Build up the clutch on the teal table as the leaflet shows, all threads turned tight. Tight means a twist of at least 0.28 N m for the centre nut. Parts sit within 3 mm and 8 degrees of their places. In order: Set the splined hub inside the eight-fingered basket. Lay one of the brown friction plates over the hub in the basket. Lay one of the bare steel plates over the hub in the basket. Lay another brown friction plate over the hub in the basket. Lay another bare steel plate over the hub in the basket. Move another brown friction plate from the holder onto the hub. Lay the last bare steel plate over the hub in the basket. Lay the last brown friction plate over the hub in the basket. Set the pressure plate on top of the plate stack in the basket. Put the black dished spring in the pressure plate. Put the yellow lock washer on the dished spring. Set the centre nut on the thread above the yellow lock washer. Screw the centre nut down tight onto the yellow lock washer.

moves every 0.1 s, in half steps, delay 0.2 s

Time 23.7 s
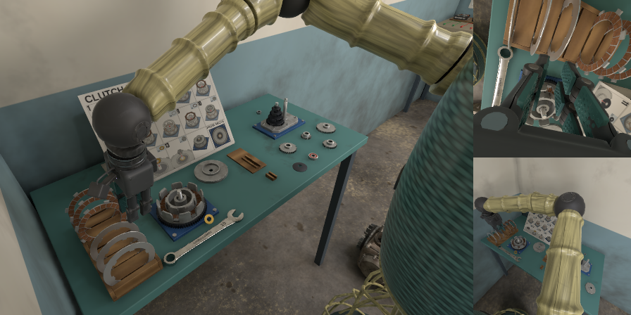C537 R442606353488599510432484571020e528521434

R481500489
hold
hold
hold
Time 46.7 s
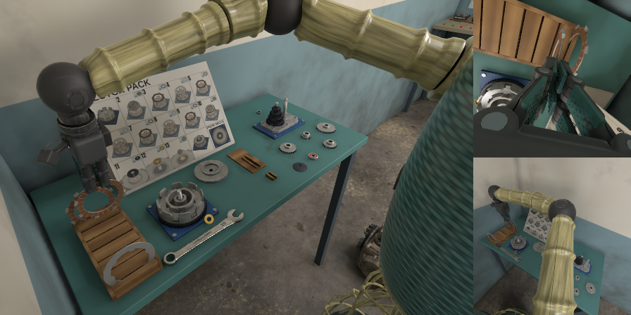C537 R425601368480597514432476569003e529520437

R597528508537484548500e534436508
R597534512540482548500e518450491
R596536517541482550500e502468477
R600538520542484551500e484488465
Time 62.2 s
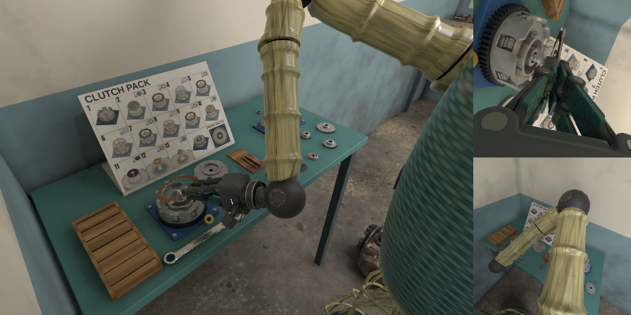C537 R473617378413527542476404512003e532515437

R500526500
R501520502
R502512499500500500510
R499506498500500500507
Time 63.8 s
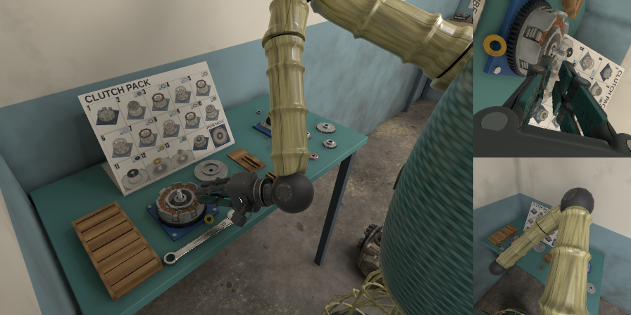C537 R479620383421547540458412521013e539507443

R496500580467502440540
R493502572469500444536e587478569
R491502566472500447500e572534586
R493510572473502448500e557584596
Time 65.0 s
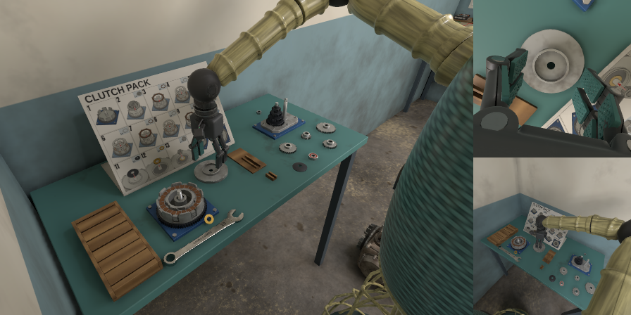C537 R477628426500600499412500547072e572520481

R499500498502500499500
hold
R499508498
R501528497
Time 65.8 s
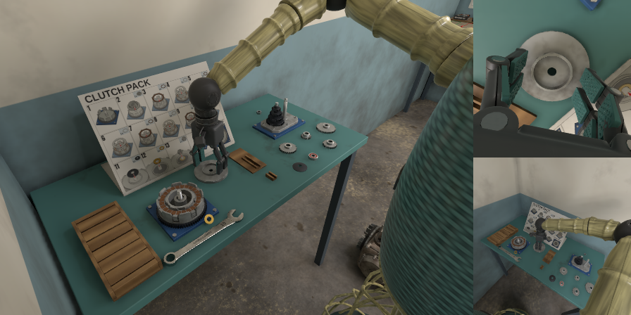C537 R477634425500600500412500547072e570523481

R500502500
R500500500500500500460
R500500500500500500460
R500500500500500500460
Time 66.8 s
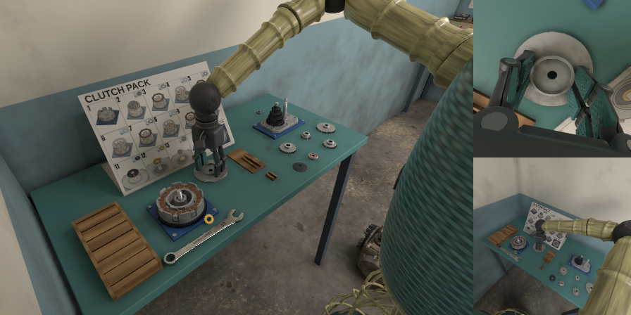C537 R477636425500600500412500547055e569525481

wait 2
R498472497
R495442489
R485418460
R471412428
R459430402
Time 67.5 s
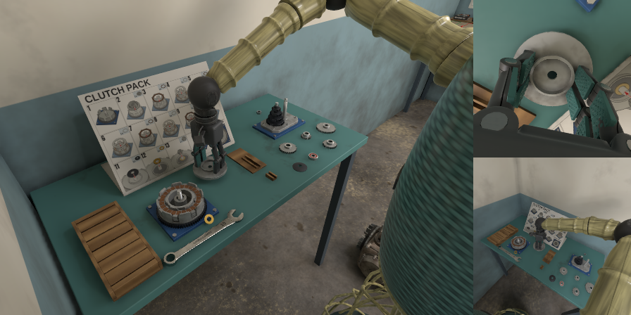C537 R476628423500600500412500547055e570519479

R453452387
R451474381
R455486386
R466498410
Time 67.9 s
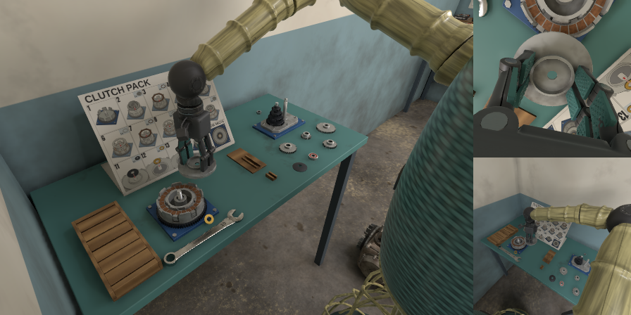C537 R469615404500600500412500547055e560513469

R478506442
R489506473
hold
hold
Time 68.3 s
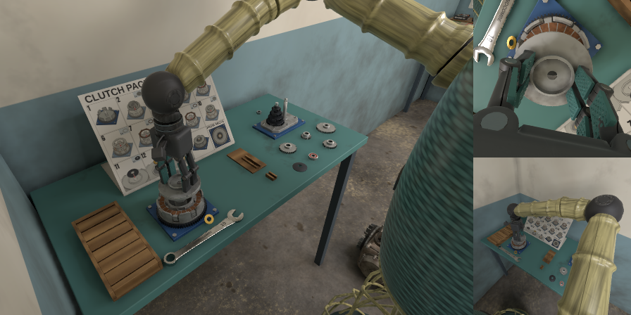C537 R461614385500600501412500547055e547513457

hold
R500504500
R500512500
R502520499498500501500
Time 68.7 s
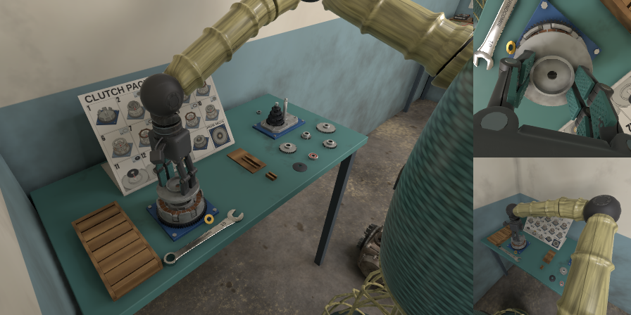C537 R461615384500600500412500547055e546514456

R502524499
R500528500
R500530500
R500522500
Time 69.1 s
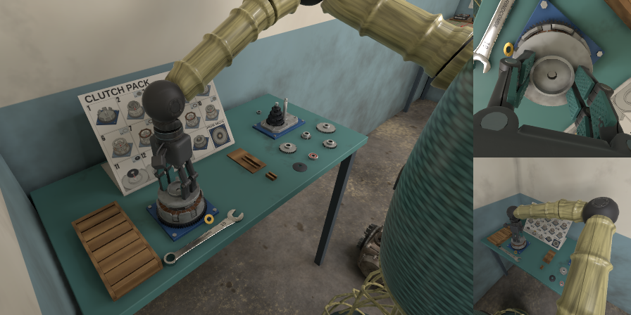C537 R461619384499600499412500547055e546516457

R502512499
R502504499
hold
hold
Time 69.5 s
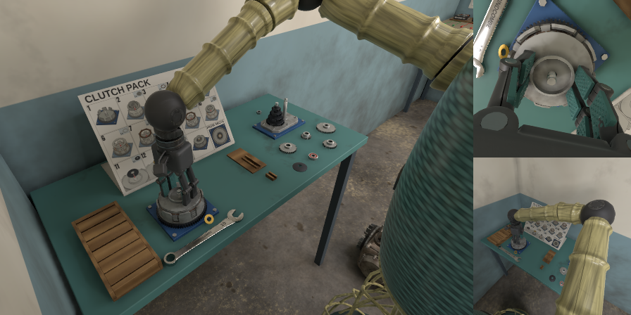C537 R461624384499600499412500547055e544518457

R499500498500500500510
hold
R500500500
hold
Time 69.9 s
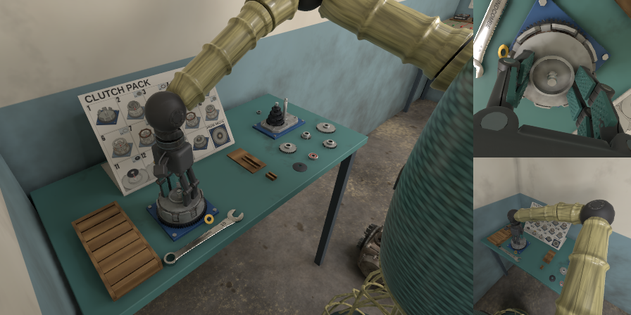C537 R461624384499600500412500547064e544518456

R504488502498500501500
R511468505497500502500
R534462518489502505500e550470539
R571474537481502511500e586442556
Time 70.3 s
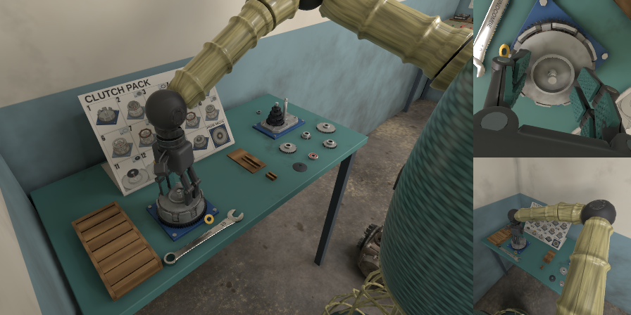C537 R461623384499600499412500547066e545518457

R592484551476502514491e609424559
R597492551472504516500e621460576
R592500547470504516500e630510596
R585504544470502516500
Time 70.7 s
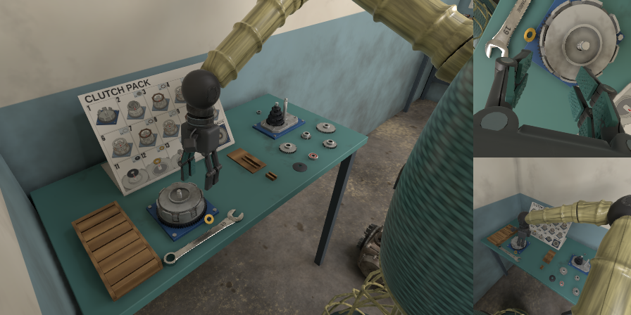C537 R477617392490598484413499549056e561506467

R581506545471502517500
R578506541472502516500
R576506538471502514500
R573506538471502514500
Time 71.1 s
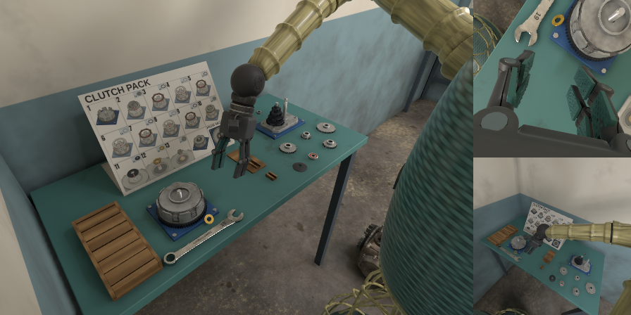C537 R497618403475589461414498551057e598516492

R572508539472502516500
R572508539472502516500
R573510538472502516500
R576512538474502515500
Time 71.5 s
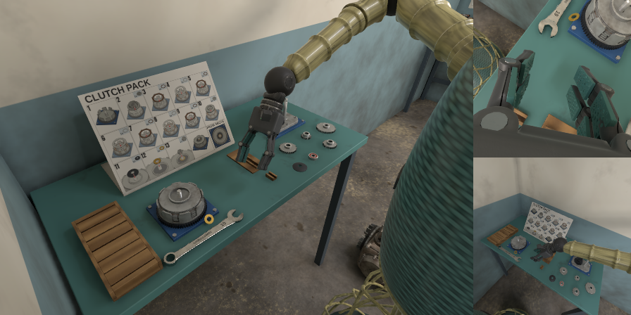C537 R512620411465577446415498552057e622531501

R578514541474502515500
R581516542473502513500
R586524546473502513500
R592532551474502515500
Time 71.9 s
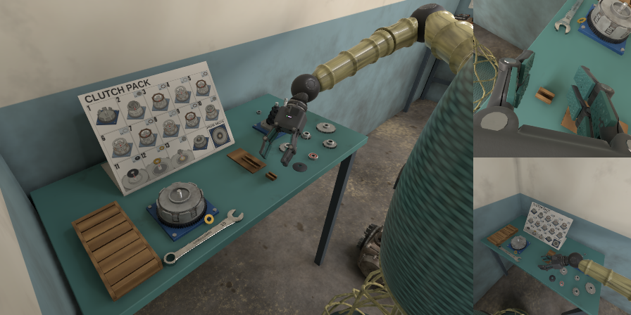C537 R531623421455558432416499554057e665556502

R581532545482502512500
R559528530492500506500
R529520514
R507508503
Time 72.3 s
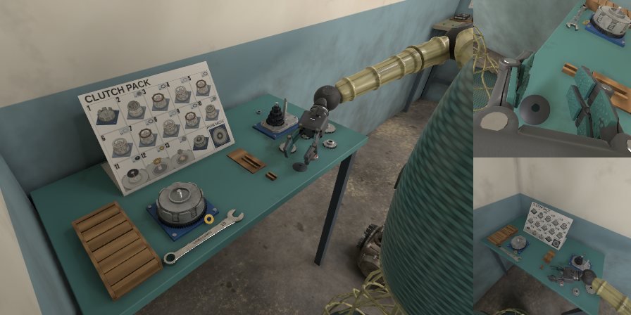C537 R547629430450544426417499556057e686564495

hold
hold
R500502500
R500516500
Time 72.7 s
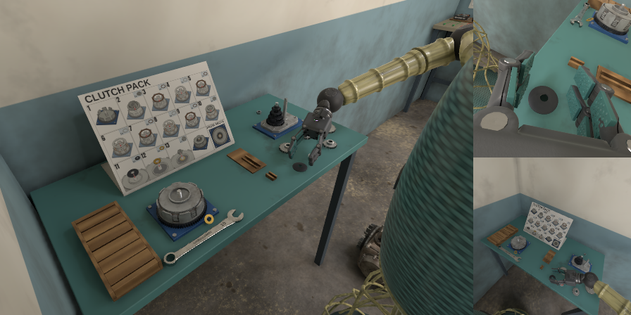C537 R550630431450544425417500555057e690565494

R502530499
R502528499
R500518500
R499508498
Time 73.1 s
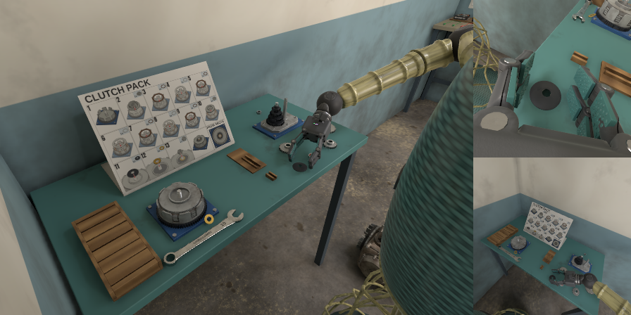C537 R550635431451544425416500555057e690566494

R499502498
hold
R499502498499500498484
hold
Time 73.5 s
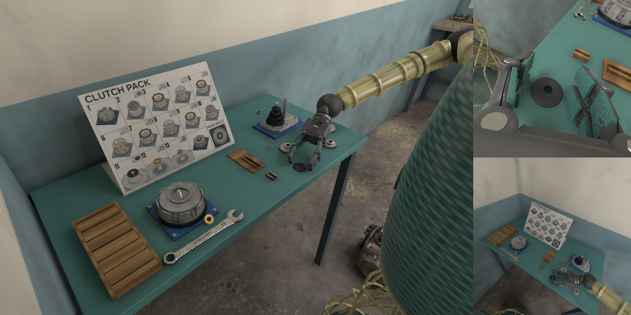C537 R550636432450544425417499555057e689566494

hold
hold
hold
R499502498499500498493
R499502498499500498504
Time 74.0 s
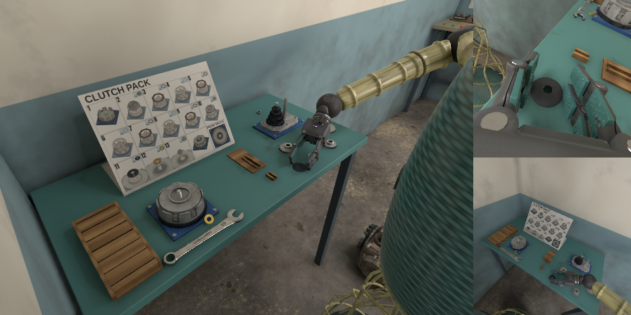C537 R550636432450544425417500555046e689566494

hold
R501502497502500499500
hold
hold
R499502498
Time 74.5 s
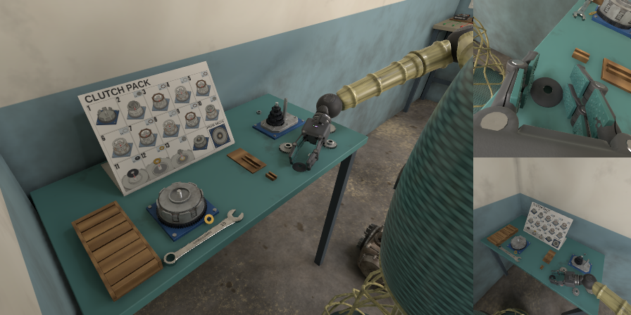C537 R550636432450544425417500555045e689566494

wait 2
R495478496
R484452491
R453438473500498500500
R421438457
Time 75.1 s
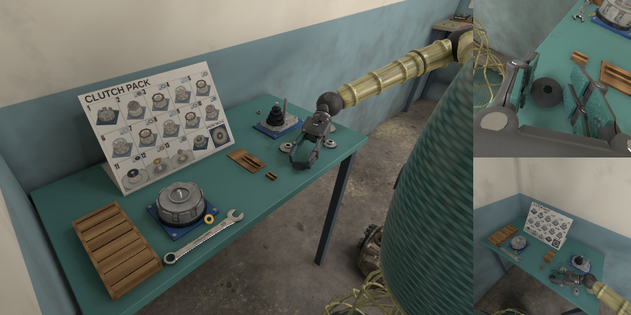C537 R549631431450544425417500555045e689565494

R398452448500494500500
R393464444500488500500
R391474441498484501500
R389480439498482501500
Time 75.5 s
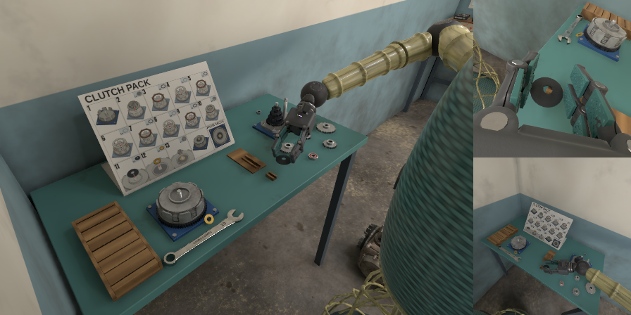C537 R531621422454544423414500552045e673563500

R389482439500482500500
R388486440500482500500
R388488440501482502500
R387490439501482502500e357526480
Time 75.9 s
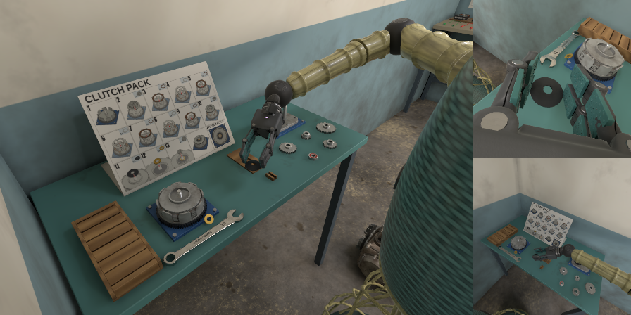C537 R504616407467544417407501537045e630563505

R388492440500484500500
R388494440498488501500
R391496441499492503500e380534458
R397500444e395540455
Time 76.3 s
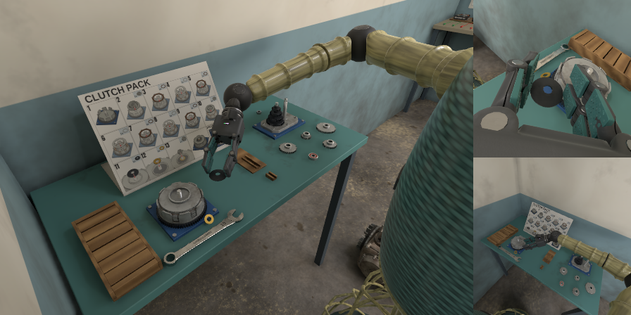C537 R479614394478544413403501525045e598568498

R421504457
R448504472500502500500
R475504488
hold
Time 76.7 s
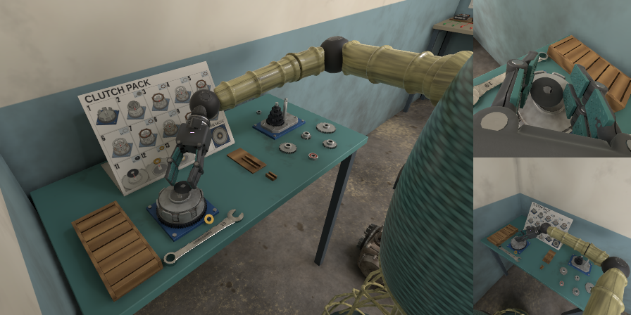C537 R462614385480544413403500523045e582573491

hold
R501500502
hold
R499506503
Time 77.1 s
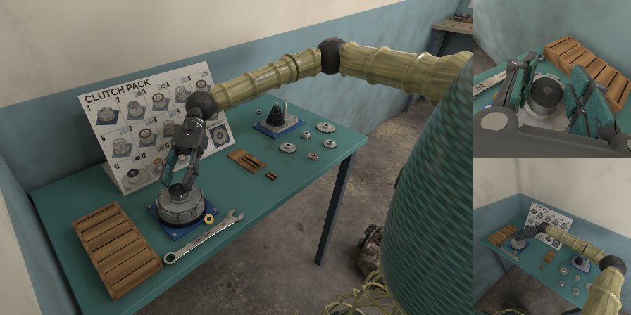C537 R461614384479544413403500523045e579574490

R501514504497500499500
R501518502
R500518500
R499514498
R499512498500500500510
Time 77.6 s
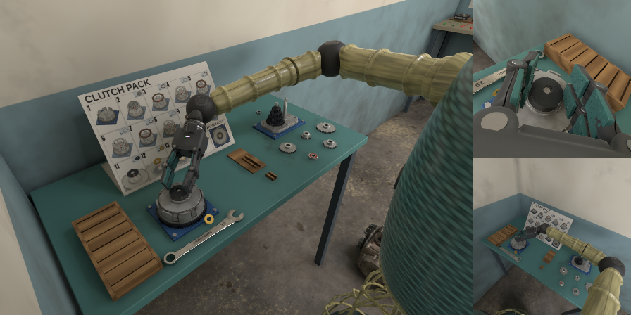C537 R461617384479543412403501523045e579576490

R500508500500500500507
hold
hold
hold
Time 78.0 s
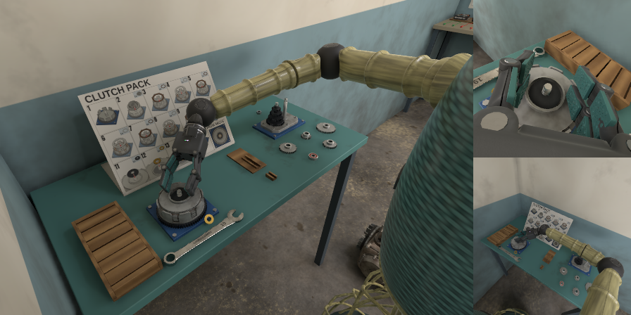C537 R461619384479543412403501523055e579578489

hold
R502472499
R507446496503498501500
R527438482518484505500
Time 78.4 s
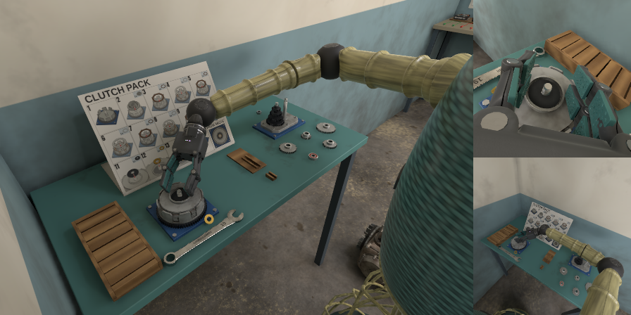C537 R461619384479543412403501523053e579577490

R547450469536468510481e472394495
R552474463547456512500
R550500467554450512500
R544518473557448513500
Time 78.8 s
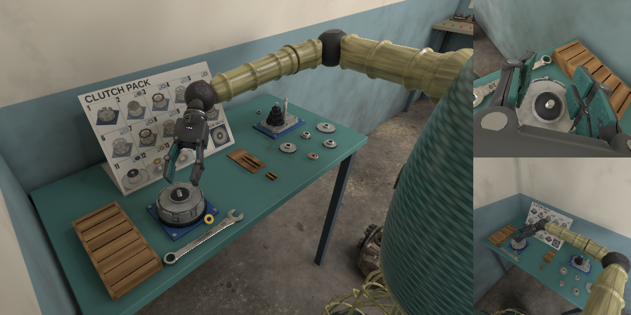C537 R468607380490557419400493507049e574558489

R540528478557448513500
R534538479557448513500
R529546483555448514500e434408431
R527558487552450513500e432424423
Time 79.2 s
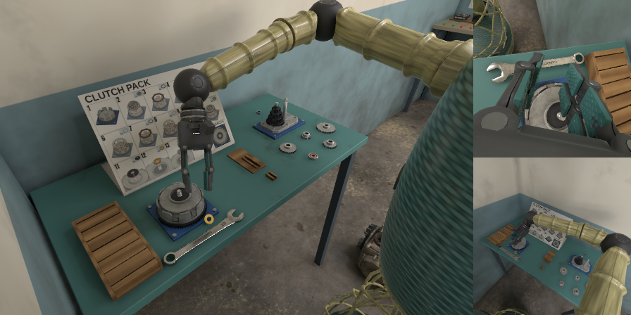C537 R476611375507583444405489470034e564542481

R522566490548458511500e437446427
R514562493529474507500
R507552496511490502500
R504530499
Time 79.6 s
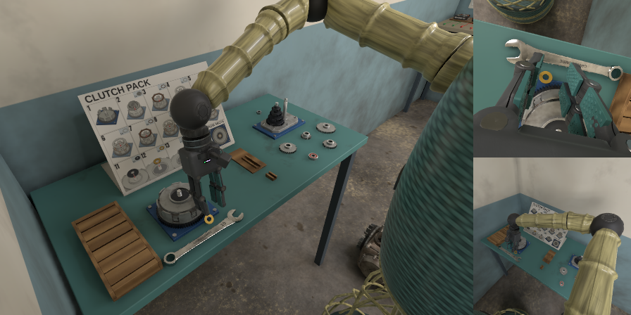C537 R482623372512598484423499436034e550527466

hold
hold
hold
R501518497
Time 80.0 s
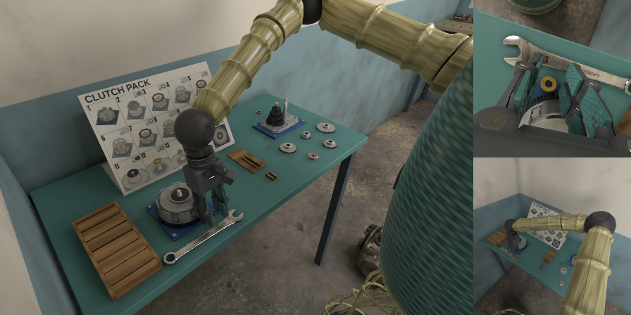C537 R483630371512599489426501433034e547528464

R499532496
R499530496
R500518500
R501508502
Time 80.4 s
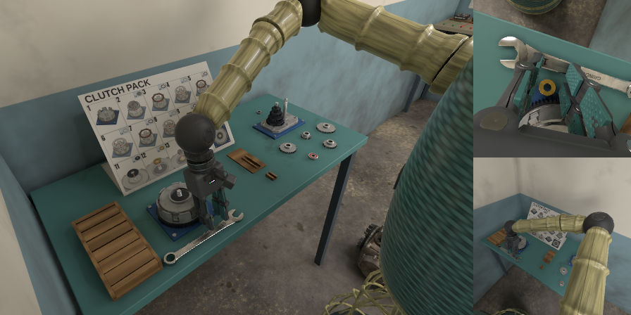C537 R483635370512599489426501433034e546531463

hold
hold
R499500498501500502486
hold
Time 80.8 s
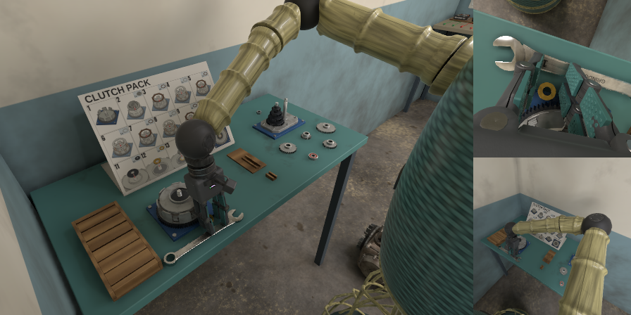C537 R483637371512599489426501433034e546532463

hold
hold
hold
R500500500500500500492
hold
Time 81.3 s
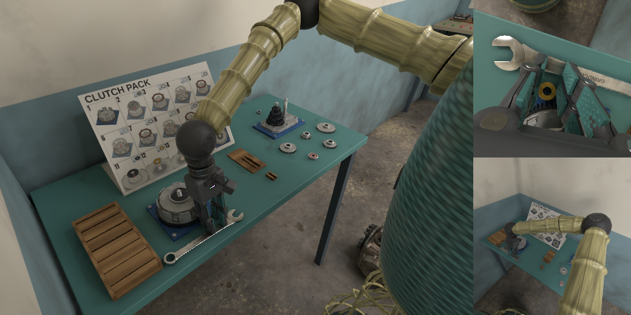C537 R483637370511599489426501433025e545531463

hold
R500470500
R497438502497504499500
R486414504482524495500
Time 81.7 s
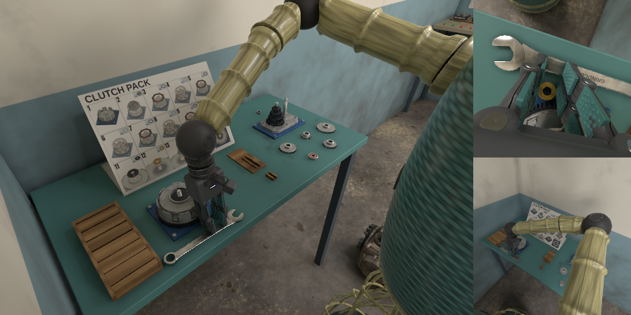C537 R483636371511599489426501433024e546530463

R478406507466546492500
R470412516456558491500
R463426520451562492500
R453438524450564490500
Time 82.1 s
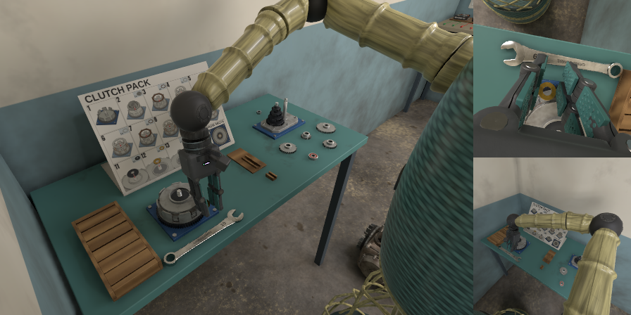C537 R480619371510596475415495448024e553528470

R445454530450564490500
R435492536452564489500e553570546
R436530538457558490500
R455550526473536496500
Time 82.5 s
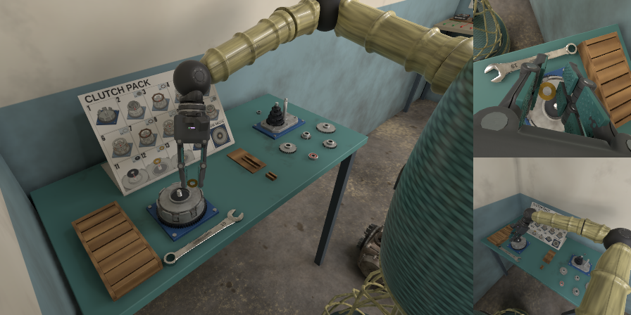C537 R469605378493578437400492501024e570542485

R478552510
R493532500
R499512498
hold
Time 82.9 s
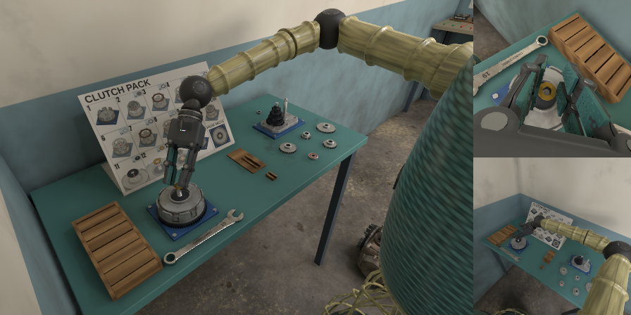C537 R461614382481567428403497523024e572554487

hold
R499504498508500497500
R499508496514500496500
R498512494511500495500
